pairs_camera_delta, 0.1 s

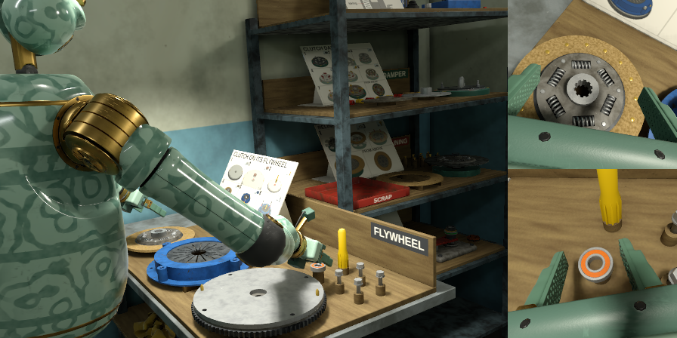R 165 236 1343, 53 40 75, 80 6 -60, 58. L -338 137 1687, 55 49 68, 75 8 -66, 110. Base. Camera 577, -7 -98 -19

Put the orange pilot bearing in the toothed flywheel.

R: position x=+0 y=+8 z=+1 | L: position x=+0 y=+0 z=+0
